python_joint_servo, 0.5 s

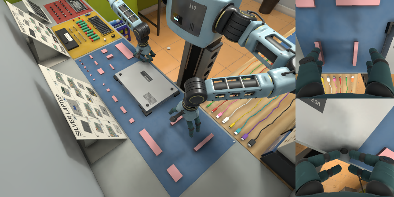R joints 86 50 -116 139 -109 76 -26, 256 -151 32, -9 -5 -100, 48 -88 0, 16, tips 19 -16 109, 19 16 109, -19 15 109, -19 -15 109. L joints 109 77 -118 119 -91 79 -51, 405 323 111, 1 0 -100, -4 -100 0, 112, tips 19 66 131, 19 -66 131, -19 -66 131, -19 66 131. Torso joints 689. Base. Camera 703 467 750, -33 -44 -84, -78 62 -2
right.servo_j([1.503, 0.874, -2.023, 2.433, -1.906, 1.331, -0.459])
right.gripper.move(0.016)
right.move_thumb(0.019, -0.016, 0.109)
right.move_index(0.019, 0.016, 0.109)
right.move_middle(-0.019, 0.015, 0.109)
right.move_ring(-0.019, -0.015, 0.109)
left.servo_j([1.894, 1.336, -2.060, 2.068, -1.596, 1.378, -0.893])
left.gripper.move(0.112)
left.move_thumb(0.019, 0.066, 0.131)
left.move_index(0.019, -0.066, 0.131)
left.move_middle(-0.019, -0.066, 0.131)
left.move_ring(-0.019, 0.066, 0.131)
torso.move(0.689)
base.move(0.000, 0.000, 0.000)

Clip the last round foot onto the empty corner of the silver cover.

right.servo_j([1.499, 0.884, -2.026, 2.439, -1.937, 1.313, -0.456])
right.gripper.move(0.010)
right.move_thumb(0.019, -0.011, 0.109)
right.move_index(0.019, 0.011, 0.109)
right.move_middle(-0.019, 0.010, 0.109)
right.move_ring(-0.019, -0.011, 0.109)
left.move_ring(-0.019, 0.065, 0.131)
